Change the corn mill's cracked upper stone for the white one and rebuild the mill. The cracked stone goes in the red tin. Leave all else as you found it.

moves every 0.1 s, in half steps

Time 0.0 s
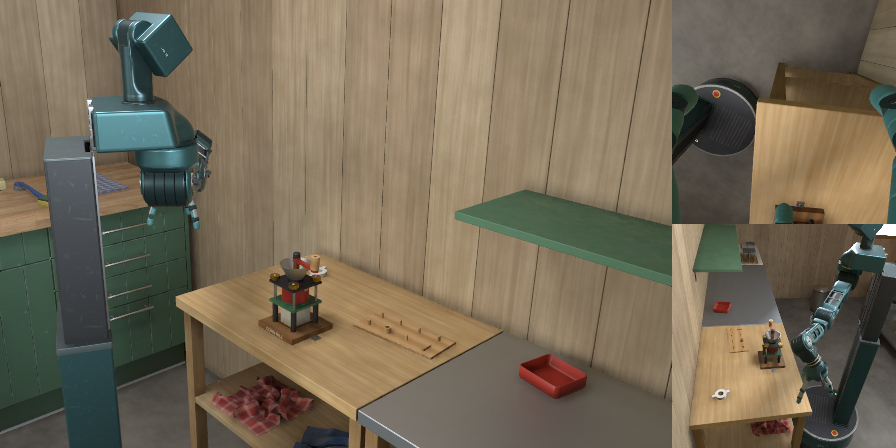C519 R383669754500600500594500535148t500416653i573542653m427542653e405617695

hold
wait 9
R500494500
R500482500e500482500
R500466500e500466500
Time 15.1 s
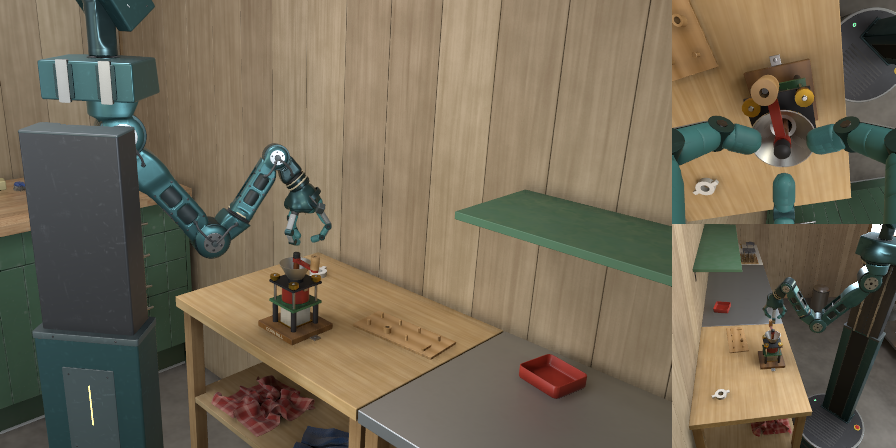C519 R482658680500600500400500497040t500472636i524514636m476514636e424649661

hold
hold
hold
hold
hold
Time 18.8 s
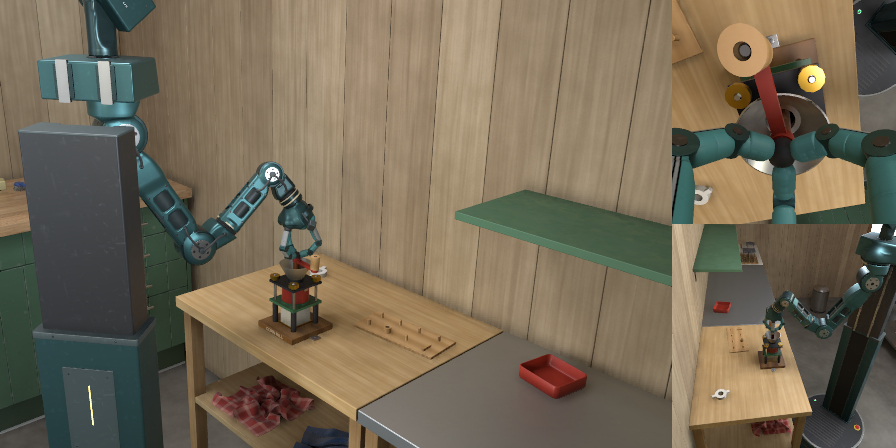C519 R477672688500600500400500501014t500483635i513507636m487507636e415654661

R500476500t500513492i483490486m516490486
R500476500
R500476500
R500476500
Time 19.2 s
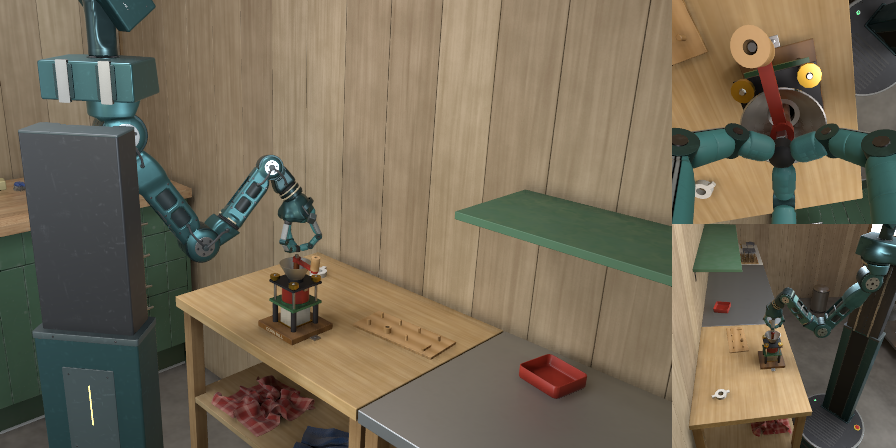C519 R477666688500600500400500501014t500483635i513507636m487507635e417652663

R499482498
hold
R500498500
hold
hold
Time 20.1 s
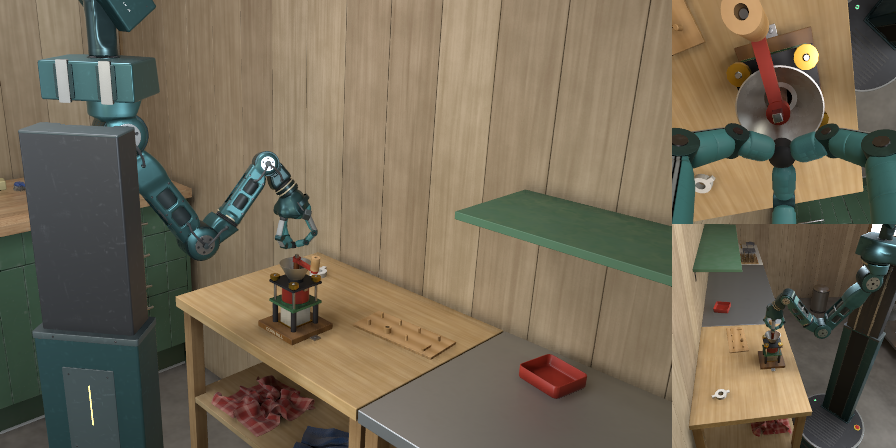C519 R473667694500600500400500503014t500483635i513507636m487507635e415652665

R438544559500508500500
R435554559500508500500
R439566555500510500500
R447576549500512500500
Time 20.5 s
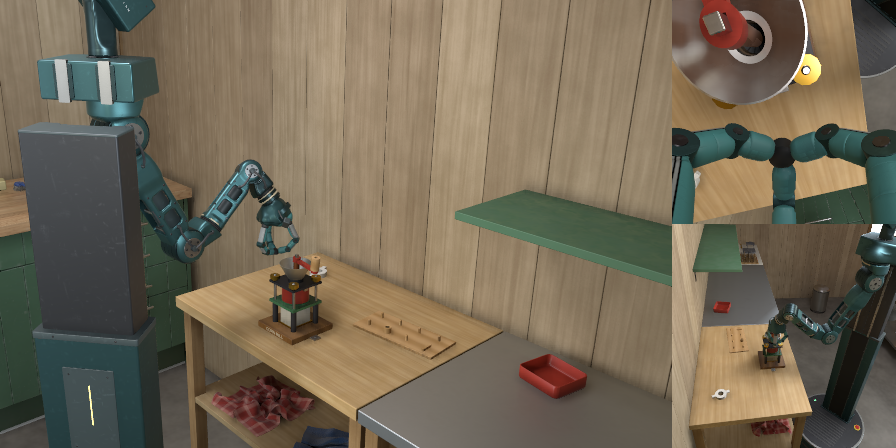C519 R460678706500600500400500509014t500483635i513507636m487507635e404656667

R460586542500512500500
R472592540502512499500
R483598536502514499500t500513491i483489485m517489485
R492600533500514500500t500515489i481488482m519488482
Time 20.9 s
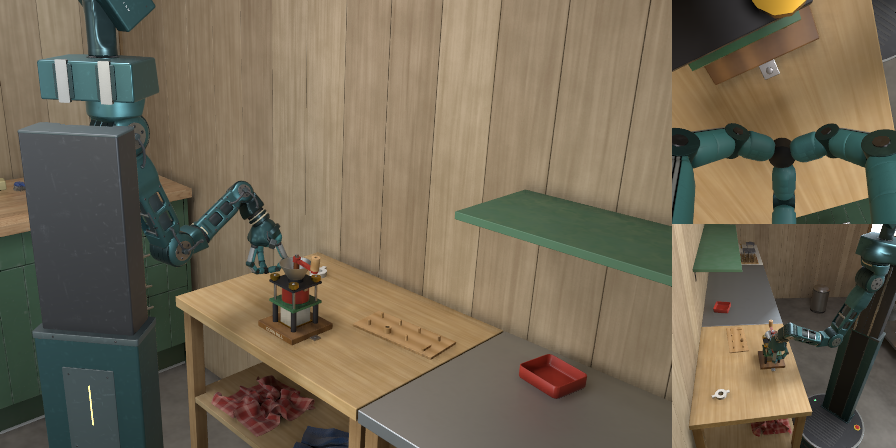C519 R453694714501600500401501517014t500483635i513507636m487507635e398658667

R499600530501512502500t500517488i479487480m521487480
R505596527503510500500i479487480m521487480
R509584519502508499500i479487480m521487480
R506572513502506499500i479487480m521487480
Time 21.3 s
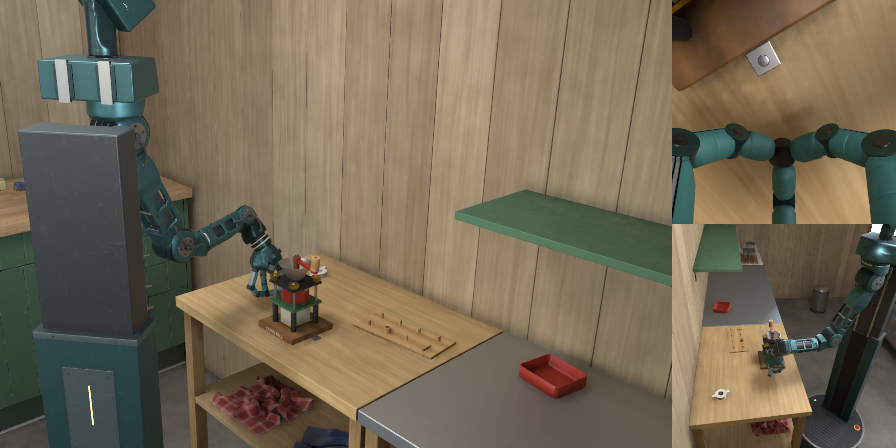C519 R454715720500600500403500525014t500483635i513507636m487507635e400656670

R504552507502504499500
R501536502
R500516500t500515489i480488482m519488482
Rt500512492i484490486m515490486
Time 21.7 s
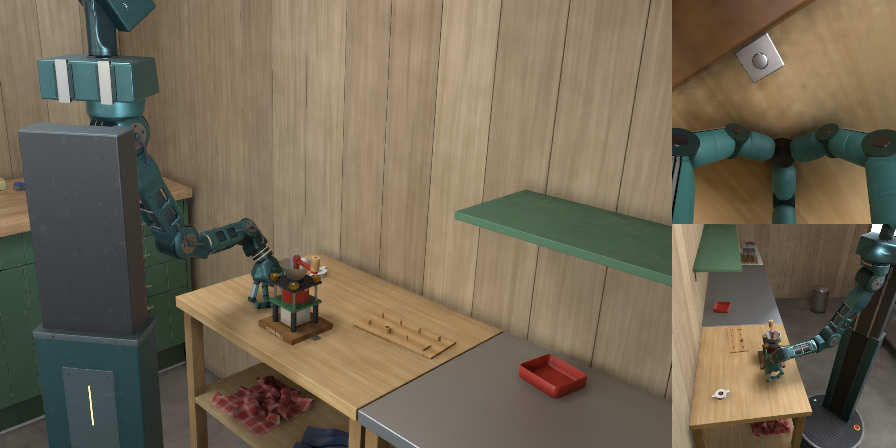C519 R454726721501600500404501527014t500483635i513507636m487507635e401655672

Ri484489486m516490486
Ri484489486m516490486
R500502500t500510494i487492490m512492490
Rt500503498i495497497m505497497
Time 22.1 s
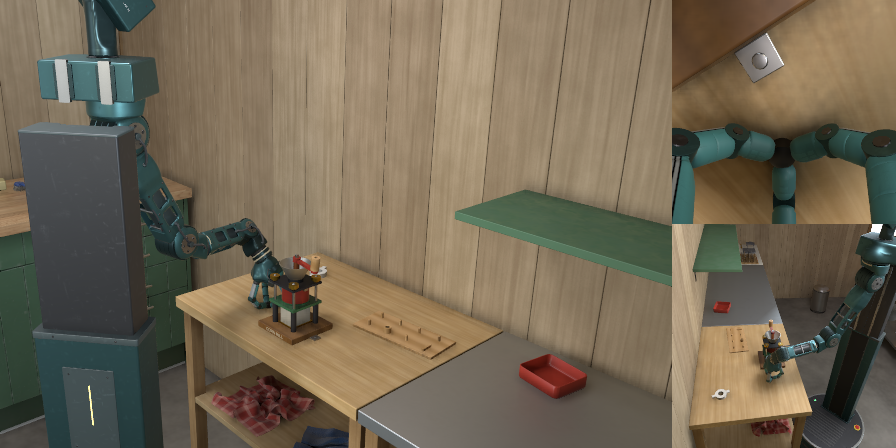C519 R454726721501600500404501527014t500483635i513507636m487507636e401655672

Rt500499500i500500501m499500500
Rt500498500i501501500
Rt500498500i502501500m498501500
Rt500498500i502501500m498501500
Rt500494500i506504500m494503500
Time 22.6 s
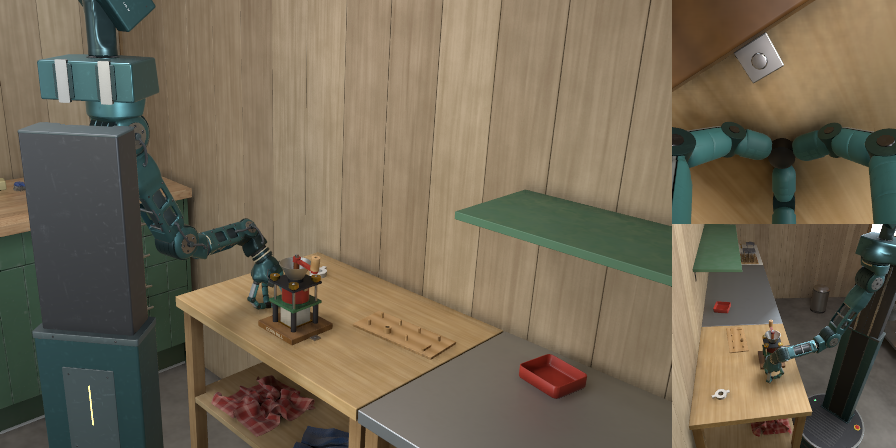C519 R454726721501600500404501527019t500480635i515509636m485508636e401655672

Rt500490501i511506500m490506500
Rt500493500i509505500
Rt500496500
R500496500t500499500
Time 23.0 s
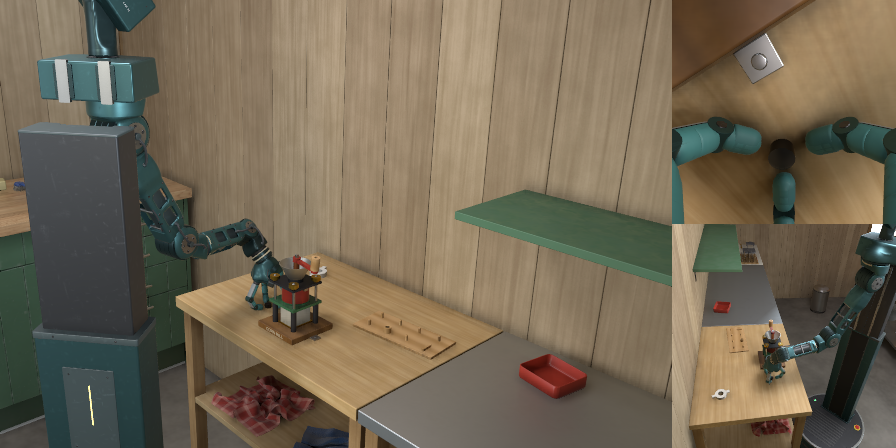C519 R454726721501600500404501527039t500472636i524514636m476514636e401655672

R500478500
R499456498500498500500
R496430493500494500500
R494412487498490501500
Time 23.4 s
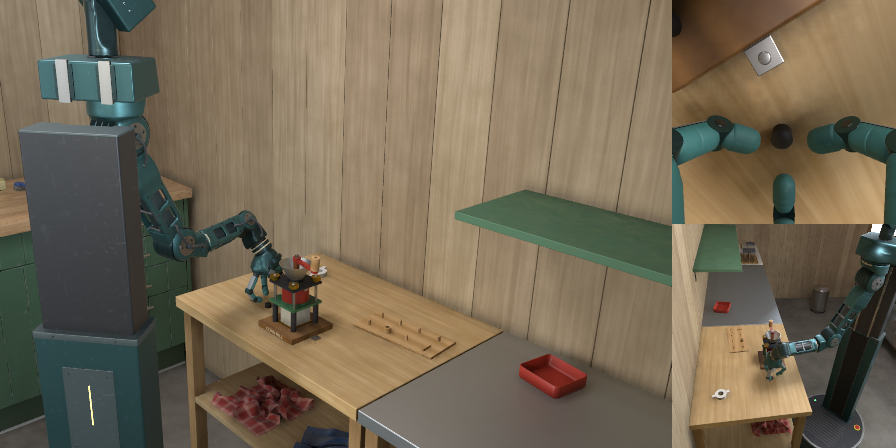C519 R454717720501600500403501526041t500471636i525514636m475514636e399656670

R494402481498486501500
R498398476500484500500
R507400468500482500500
R517402464498480501500
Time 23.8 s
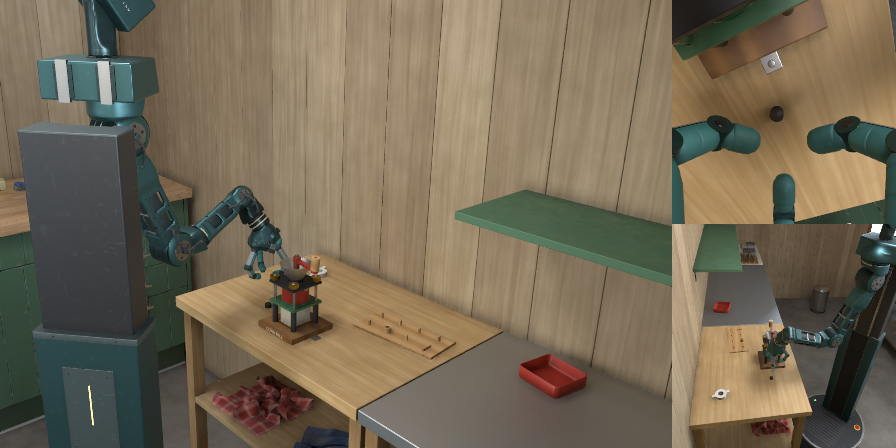C519 R454696715501600501401501515041t500471636i525514636m475514636e398658667

R530408458498478501500
R540414455498476501500
R551424448500476500500
R559434443500478500500
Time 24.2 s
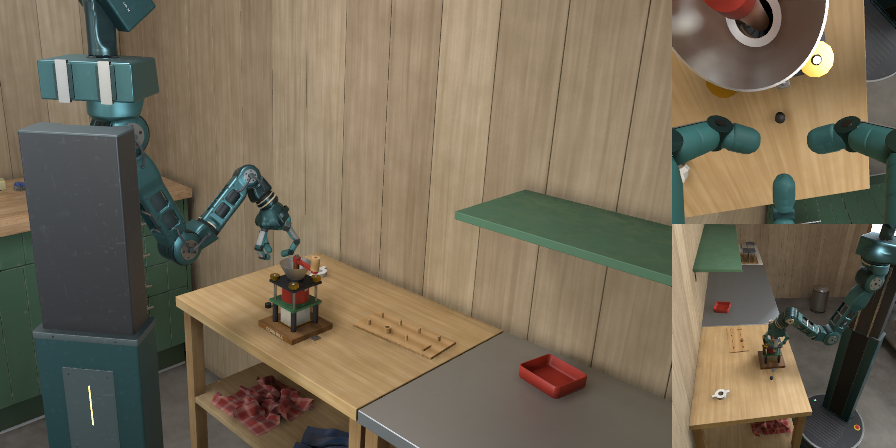C519 R460679707500600500400500500041t500471636i525514636m475514636e405656666

R563448438500480500500
R561460436497482500500
R551476443499486498500
R539490453500492500500
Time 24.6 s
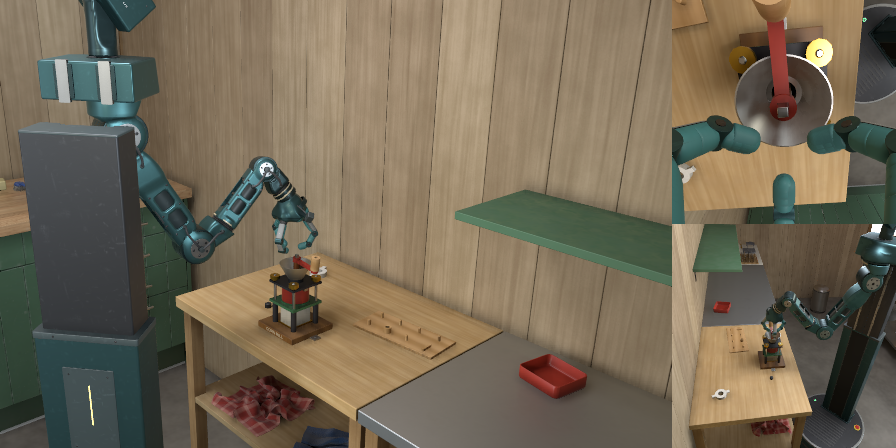C519 R474669693501600500401501485041t500471636i525514636m475514636e414654663

R524508469500496500500
R511522482
R502532493500498500500
R500530500
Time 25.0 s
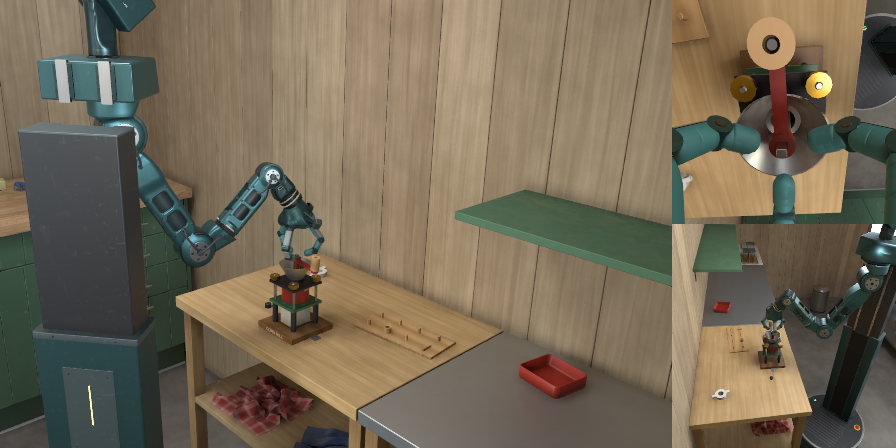C519 R477672688500600500402500482041t500471636i525514636m475514636e414655659

R498520501
hold
hold
hold
Rt500506500i496498500m504498500
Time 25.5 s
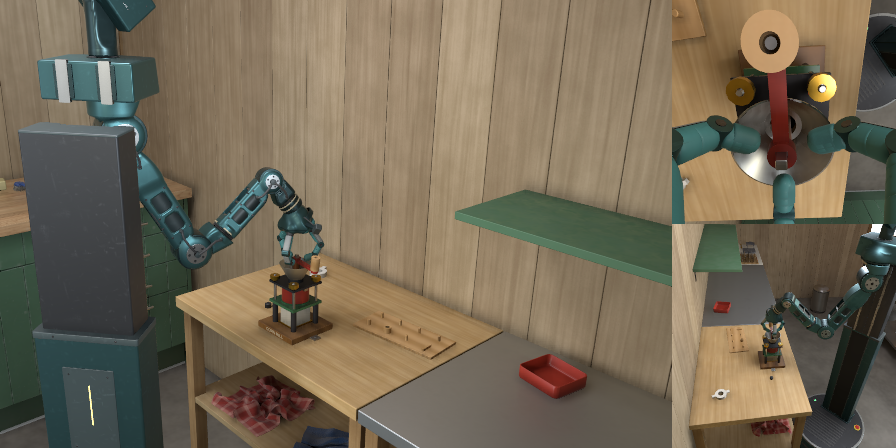C519 R477675688500600500402500482041t500471636i525514636m475514636e413655659

hold
Ri496498500
Rt500503500i496498500m504498500
Ri496498500m504498500
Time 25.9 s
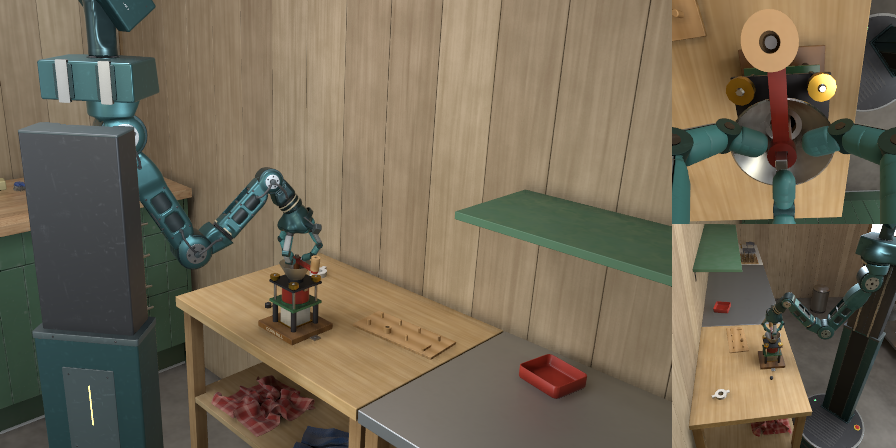C519 R477675688500600500402500482030t500477636i521512636m479512636e413655659

Rt500502500i496498500
Rt500503500i496498500m504498500
Rt500503500i496498500m504498500
Rt500504500i496498500
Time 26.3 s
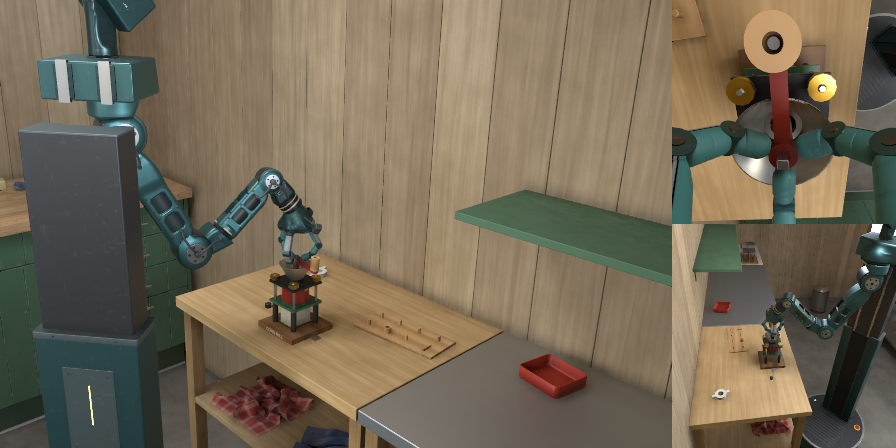C519 R477675688500600500402500482023t500480636i517510636m483510636e413655659

Rt500499500i498499500m504498500
Ri501500500m504498501
Rt500502498i496498497m503498498
Rt500509496i490494493m508496494
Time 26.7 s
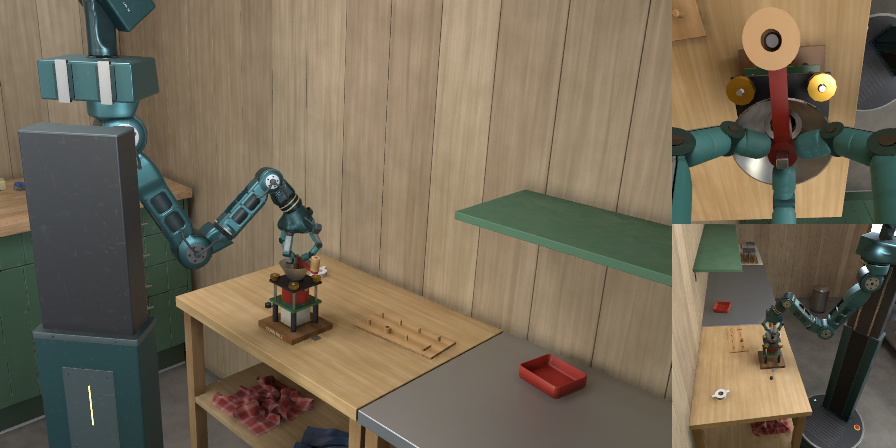C519 R477675688500600500402500482018t500480636i515509636m487508636e413655659

Rt500509496i489494493m508495493
R500494500t500508496i489494493m509495493
R500484500t500508495i488493492m510494492
R500472500
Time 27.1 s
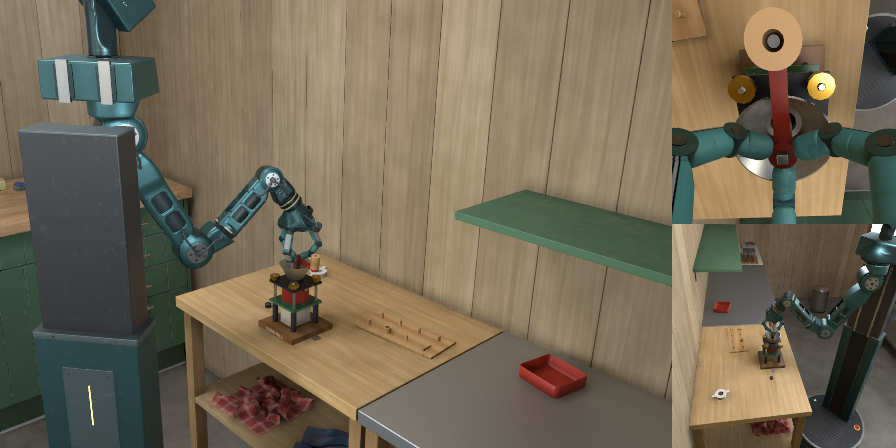C519 R477673688500600500402500482017t500482636i515508636m487508636e413655659

R500466500
R508472493
R521484485500502500500t500508495i487493491m511494492
R539500472498504501500t500510494i485492489m512493490
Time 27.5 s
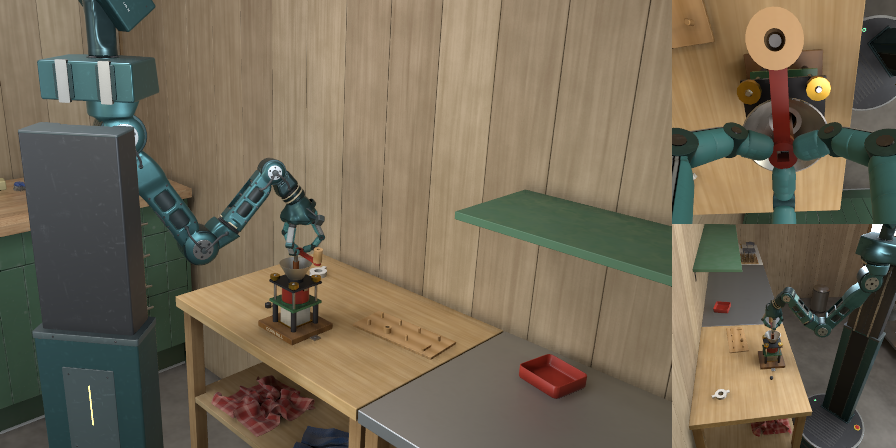C519 R480668686500600500401500483017t500482636i515508636m487508636e417653660

R560510459500506500500t500511493i484491488m514492489
R570524453499508498500i483491487m515492488
R573538447499510498500i483491487
R567554450499512498500i483491487
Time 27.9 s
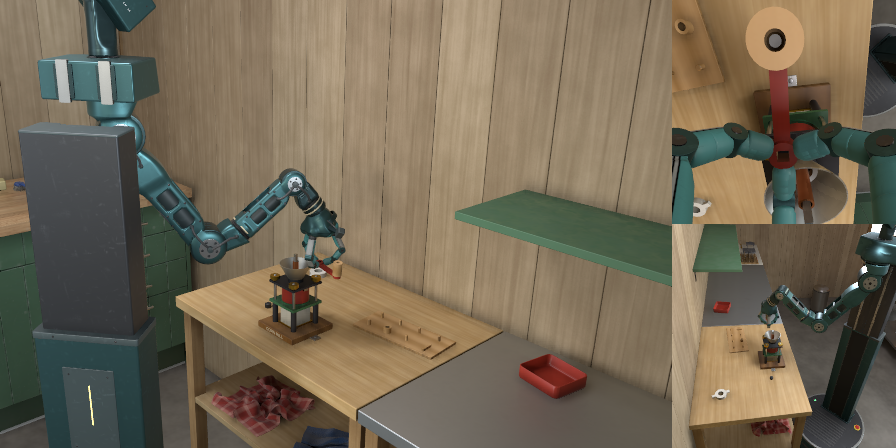C519 R495675676500600500401500489017t500482636i515508636m487508636e423651656

R553570451502512499500
R539582456500512497500
R527590458499512498500
R517594462499512498500
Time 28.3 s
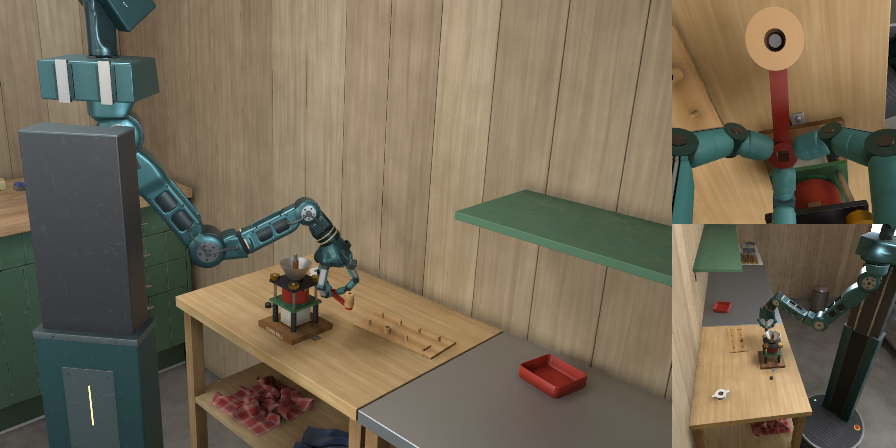C519 R503692667499600500400499498017t500482636i515508636m487508636e424651652

R510598465500512497500
R505598469500510497500
R501598473499508498500
R497592479499506498500i483491487m515492489
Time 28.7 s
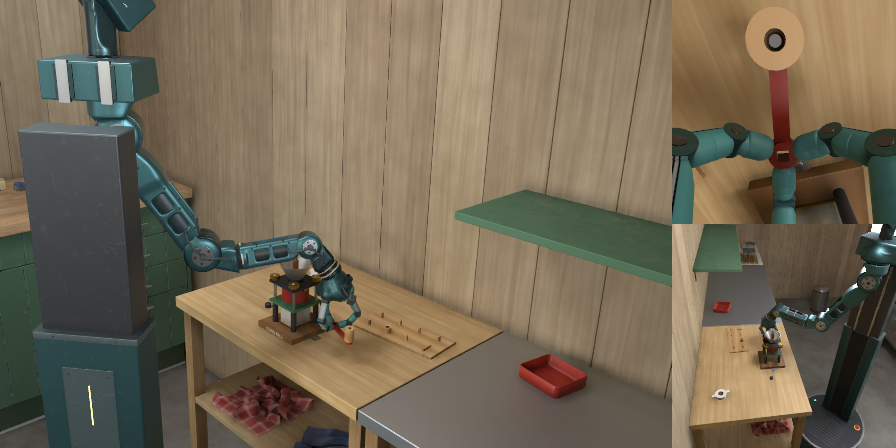C519 R504713660500600500400500505017t500482636i515508636m487508636e422653649

R498580486499506498500i483492487m515493489
R499562493i483492487m515493489
R500542497i482492486m515493488
R498526501i482492487m515493489
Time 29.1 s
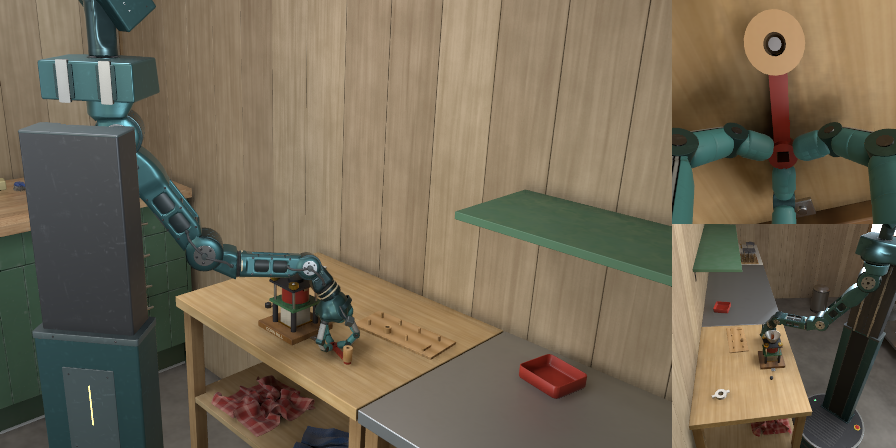C519 R504725659500600499400500507017t500482635i515508636m487508636e423652648

R498510501t500511493i482492487m515493488
Ri482492487m515493488
Ri482492487m515493488
Ri482492487m515493488
Rt500506497i490496494m508496494
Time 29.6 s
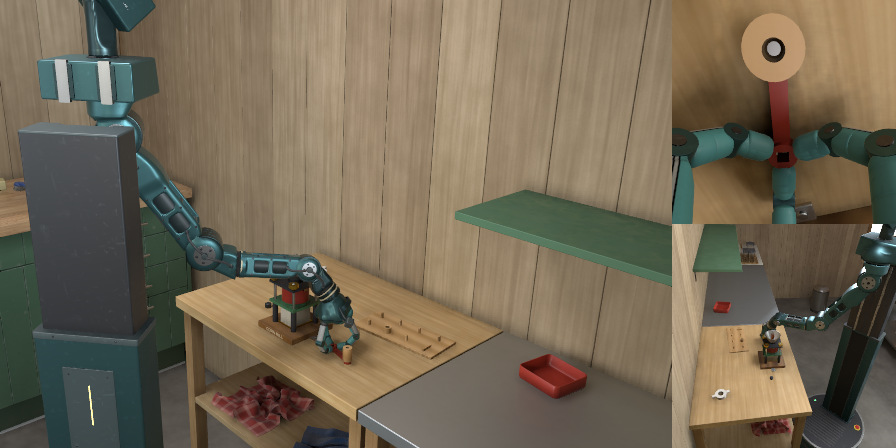C519 R504726659501600499400501507017t500482635i515508636m487507636e423652649

Rt500501500i499500500m501500500
Rt500499500i501500500m499500500
Rt500498500i501501500m498501500
Rt500498499i502501499m498501499
Rt500497500i502501500m498501500
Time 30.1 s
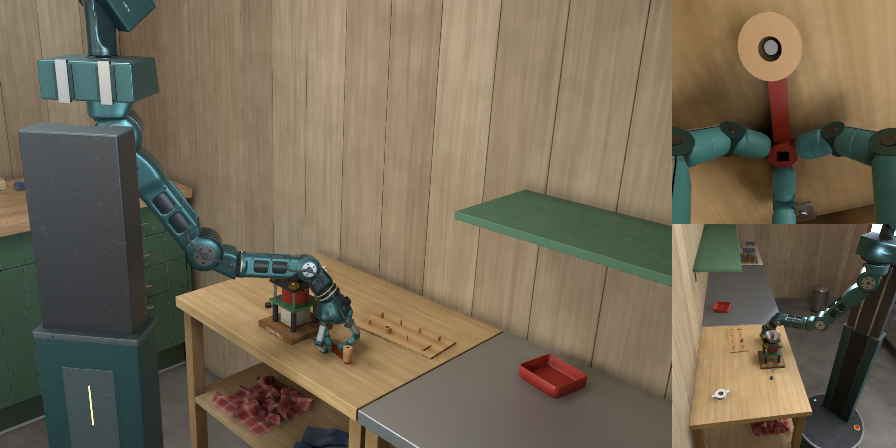C519 R504726659500600499400500507021t500479636i517510636m485509636e423652649

Rt500491501i508505500m491505500
Ri508505500m490506500
Rt500495500
Rt500499500i503502500
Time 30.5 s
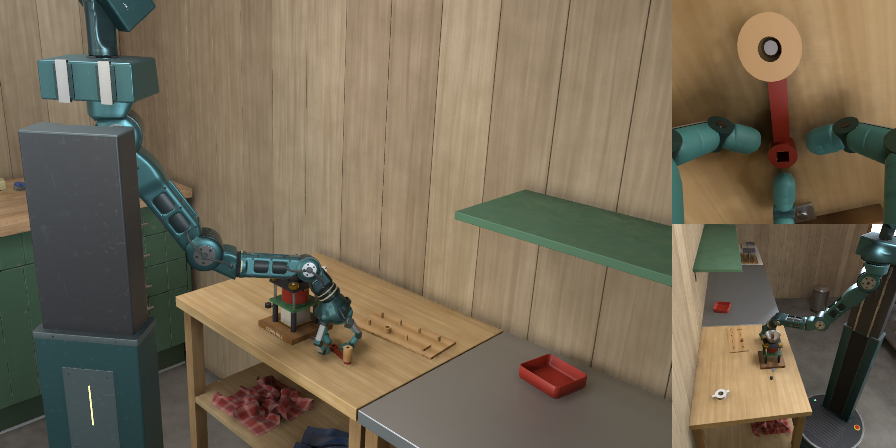C519 R504726659500600499400500507039t500471636i524514636m476514636e423652649

R500494500
R500486500
R500476500
R500470500
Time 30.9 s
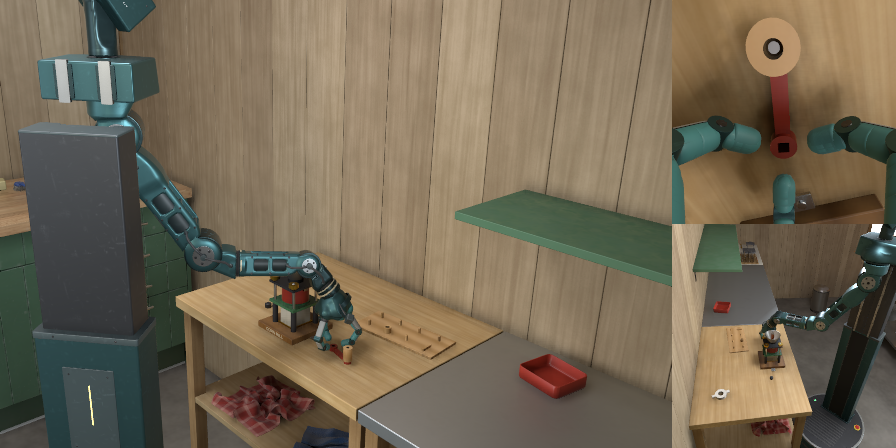C519 R504723659501600499400501507041t500471637i525514636m475515636e422652648

R499474498
R499486498
R500496500
hold
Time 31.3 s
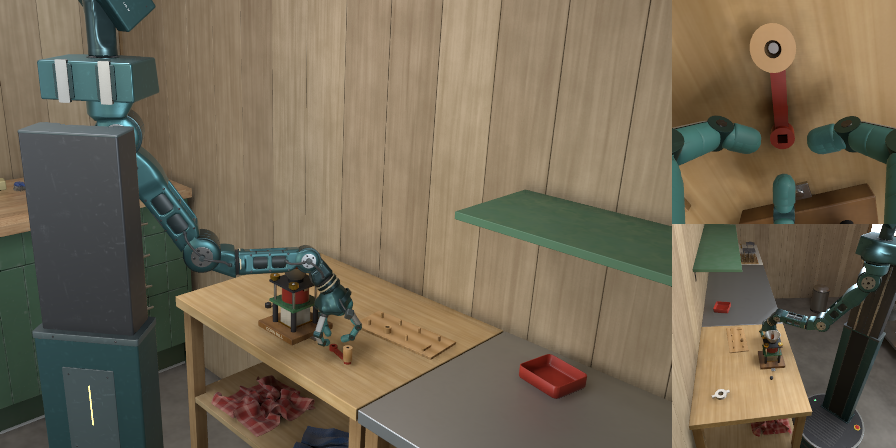C519 R504719659500600499400500507041t500471637i525514636m475515636e421653648

hold
hold
R500478503t500498500i502501500m498501500
R502454506t500494504i507504506m494504506
R507432518t500490511i510506513m490506513
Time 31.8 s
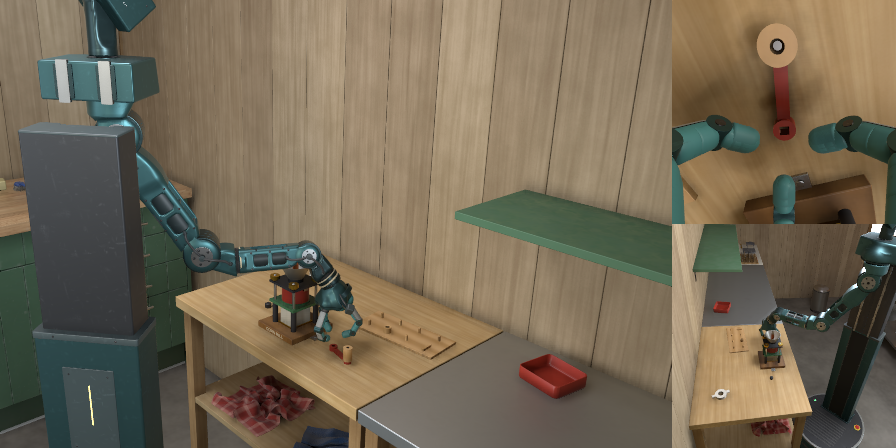C519 R504715660501600499400501507046t500469637i527516637m473516638e421653648

R509416529501502502500t500486515i513508515m487508515
R510406539t500484511i515509510m485509510
R509406545t500483505i515509504m485509504
R505406549500500500500t500481501i515508501m486508501
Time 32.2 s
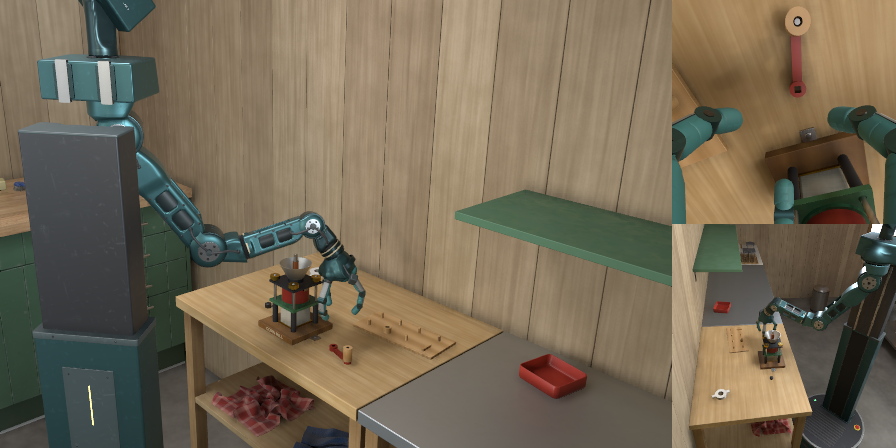C519 R506696667500600500400500508085t500450653i545526652m455526652e425650652

R498406552500498500500
R486408551500494500500
R474414552500490500500t500498500
R457428548498490501500
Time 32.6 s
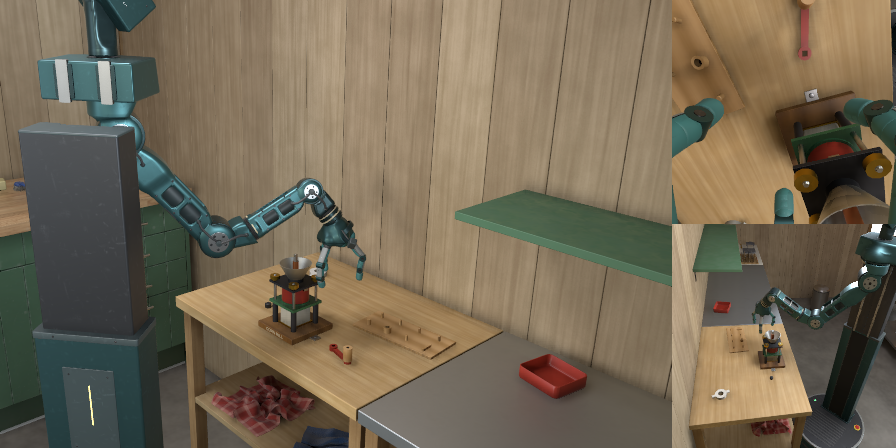C519 R503677678501600500400501504109t500437652i554531652m446531653e428646658

R440444544500490503500
R425466536501488502500
R414486529500488500500
R416504522498490501500
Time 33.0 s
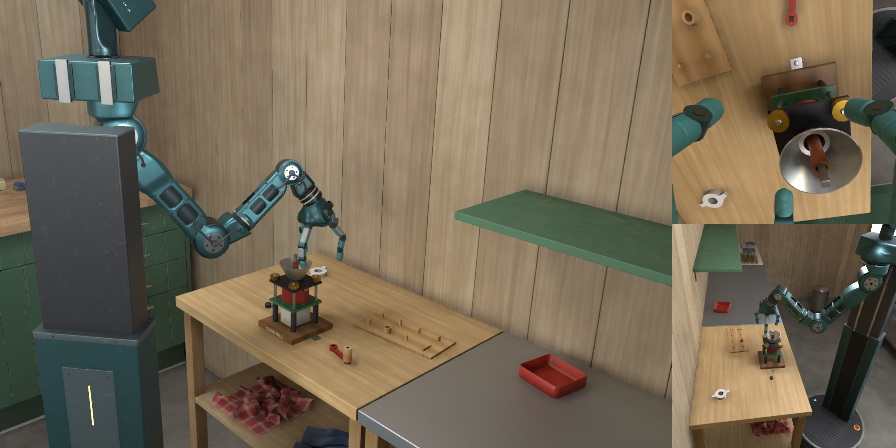C519 R488669686501600500400501496109t500437652i554531652m446531652e422650662

R429516519500492503500
R452526512500494503500
R474530507
R491532502
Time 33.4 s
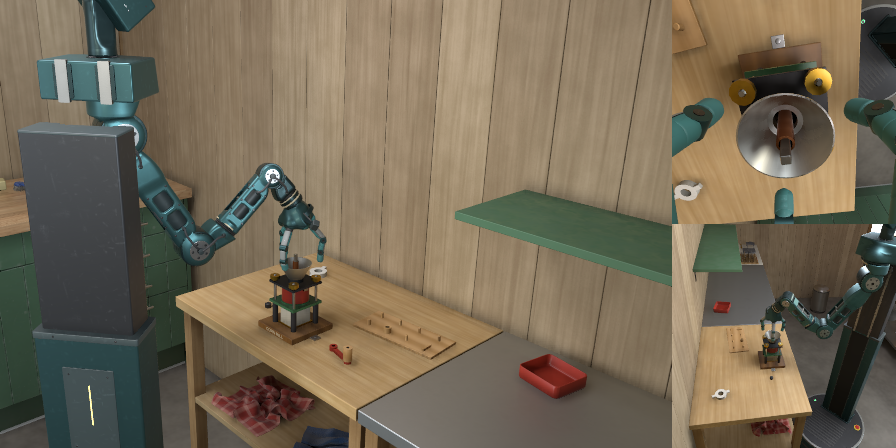C519 R478672689501600499400501491109t500437652i554531652m446531652e414654661

R498530501
R500520500
hold
R500500500
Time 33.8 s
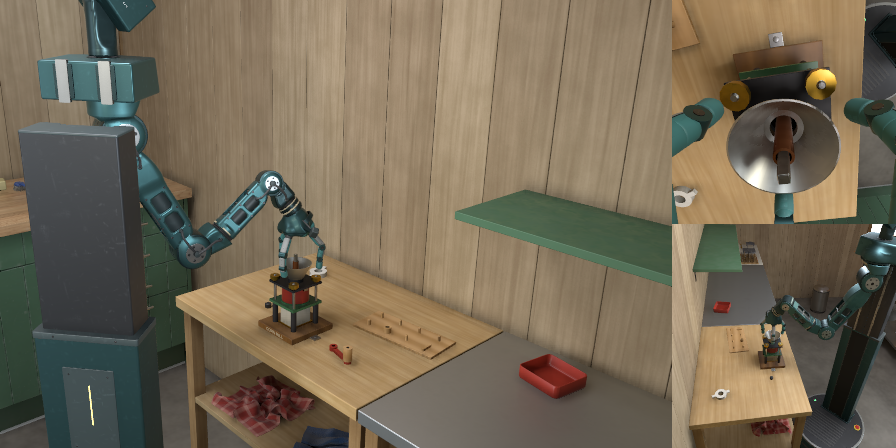C519 R477677689500600499400500491109t500437652i554531652m446531652e412656659

hold
Rt500505500i497499500m502499500
Rt500510500i493496500m507496500
Rt500513500i489494500m510494500
Rt500509500i489494500m510494500
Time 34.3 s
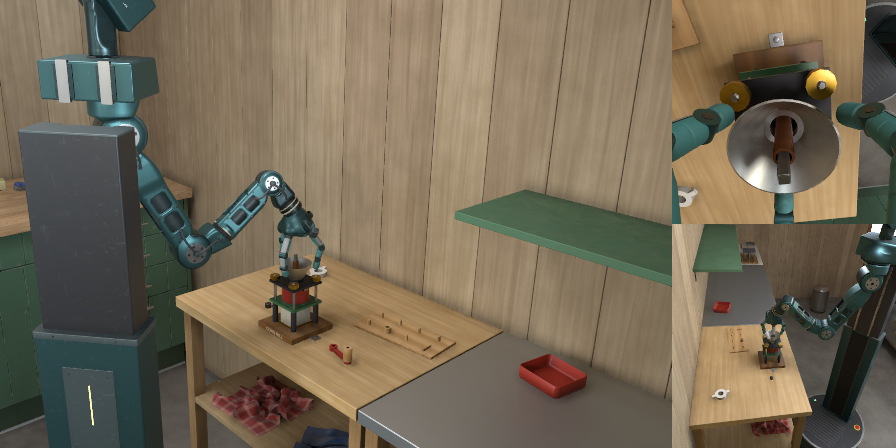C519 R477677689500600499400500492090t500448652i547527652m453527652e412656659

Ri490494500m510494499
Rt500503500i490494496m510494496
Rt500506500i496497500m504498500
Rt500501500i499499501m501499501
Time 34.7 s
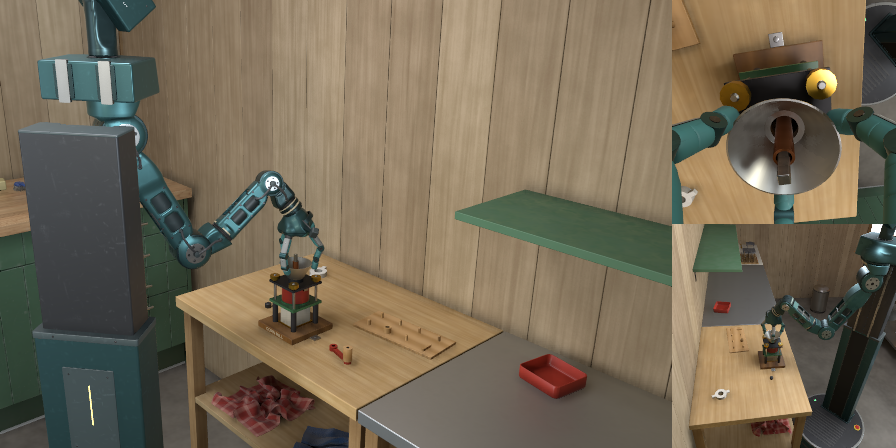C519 R477677689500600499400500492079t500451653i540523651m459524651e412656659

Rt500505499i495497501m505497501
Rt500505499i491495499m509495499
R500496500t500506499i491495498m510494498
R500482500m509495499
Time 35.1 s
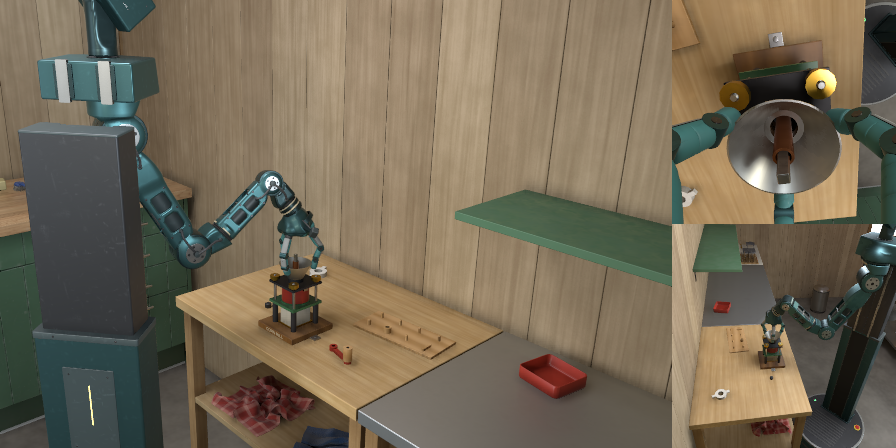C519 R477677689500600499400500492077t500452652i539523652m460523652e412656659

R500462500
R500436500
R500418500
R500418500
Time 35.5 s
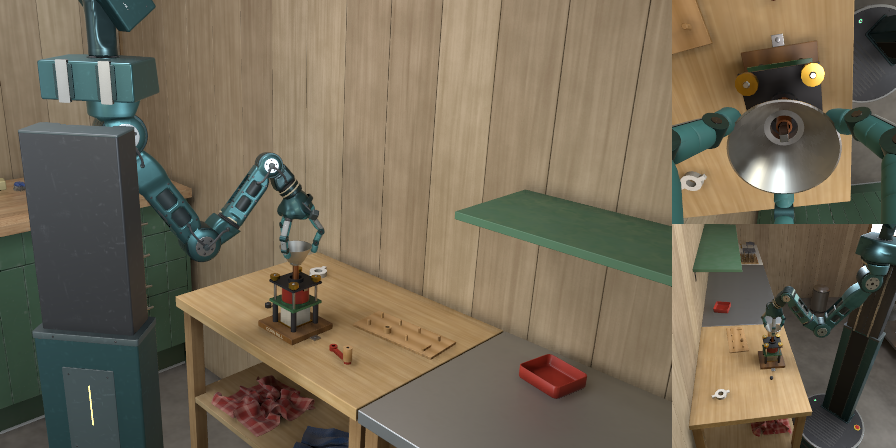C519 R477663689500600500400500492077t500452652i539523652m460523652e417652663

R500432503
R494458518500498500500
R490482538500496500500
R484504561500492500500
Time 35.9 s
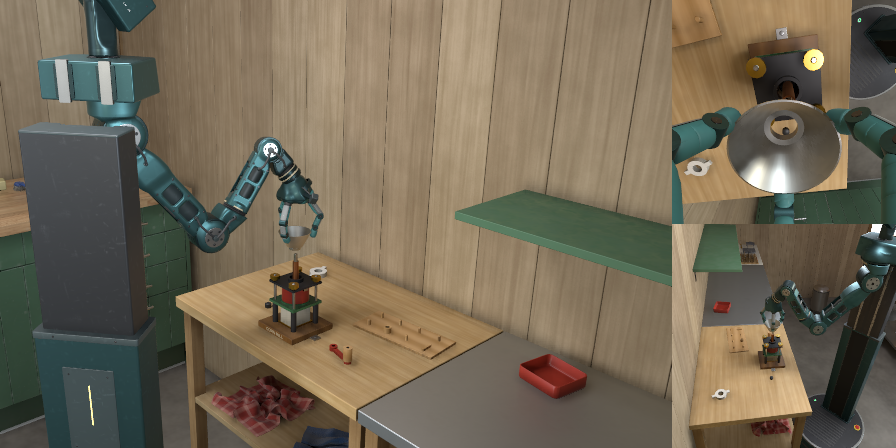C519 R476656694500600500401500490077t500452652i539523652m460523652e422648668

R483520581500488500500
R484542585500486500500
R488560581500484500500
R491576572503482500500
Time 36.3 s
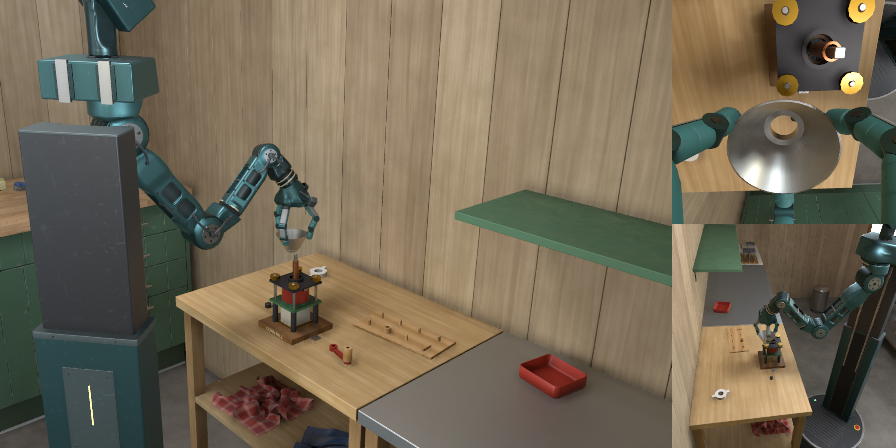C519 R473664710500600499402500480077t500452652i539523652m460523652e417648673

R495584562503482500500
R498592552502482499500
R498596547502482499500
R497600539503482500500
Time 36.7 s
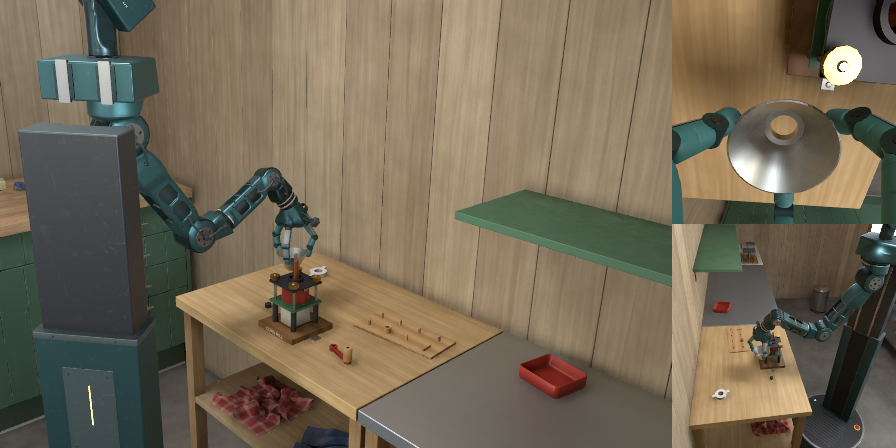C519 R472685723500600499406500466077t500452652i539523652m460523652e412650673

R500598537503484500500
R498596534502486499500
R498588531502488499500
R498574525502492499500
